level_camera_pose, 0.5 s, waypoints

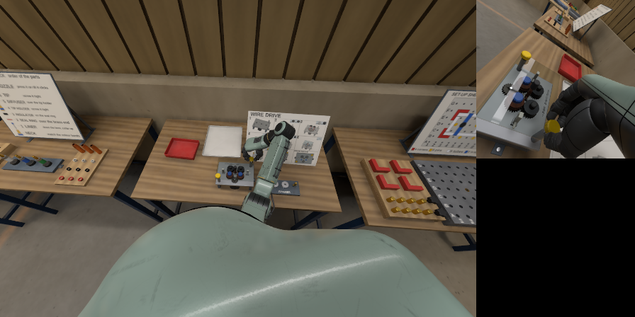R 76 732 494, 0 100 0, -96 0 27, 18, tips 19 36 148, 31 74 150, 7 74 149, -13 51 67. Base. Head -26 56. Camera 888, 0 83 56, 100 0 0
R519683373500600500404500527018t500500500i500500500m500500500r500500500 B500500500 E500500

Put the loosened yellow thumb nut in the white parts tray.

R507676380500600500410500544004t502520494i499490497m500492497 E501500
